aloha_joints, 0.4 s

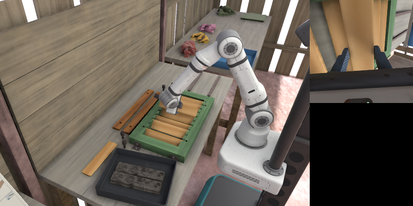R joints -26 26 121 -48 63 54, 473 36 895, 7 -71 -70, 7 -70 71, 51. Torso joints 426. Base. Camera 13 1078 1733, 41 -70 -58, -86 -52 2
[-0.454, 0.448, 2.111, -0.840, 1.106, 0.947, 0.46, 0.426, 0.000, 0.000, 0.000]

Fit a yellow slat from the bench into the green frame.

[-0.451, 0.471, 2.111, -0.840, 1.087, 0.966, 0.33, 0.426, 0.000, 0.000, 0.000]
